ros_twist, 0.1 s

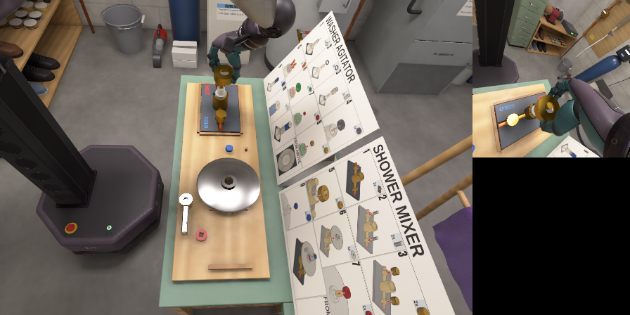R 543 14 169, 1 1 -100, -68 74 0, 50, tips 15 13 124, 24 79 125, 7 78 125, -10 42 56, -22 42 51. Base. Camera 506 -571 668, 10 53 -84, 100 -4 9

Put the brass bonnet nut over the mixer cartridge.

twist: {linear: {x: -0.005, y: 0.015, z: -0.037}, angular: {x: 0.02, y: 0.00, z: 0.36}}
gripper: {position: 0.036}
thumb: {thumb_x: 0.000, thumb_y: 0.000, thumb_z: 0.000}
index: {index_x: 0.000, index_y: 0.000, index_z: 0.000}
middle: {middle_x: 0.000, middle_y: 0.000, middle_z: 0.000}
ring: {ring_x: 0.000, ring_y: 0.000, ring_z: 0.000}
little: {little_x: 0.000, little_y: 0.000, little_z: 0.000}
cmd_vel: {linear: {x: 0.000, y: 0.000}, angular: {z: 0.00}}
